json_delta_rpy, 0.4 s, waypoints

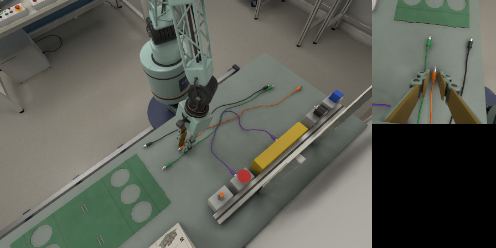R 422 -429 28, -13 -32 -94, -93 37 0, 27. Base. Camera 703 -707 953, -31 35 -88, 84 54 -8

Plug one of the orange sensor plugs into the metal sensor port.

{"arm": {"position": {"x": 0.0, "y": 0.0, "z": -0.9}, "grip": 0.00}, "base": {"forward": 0.0, "left": -0.2, "turn_left": 0.0}}
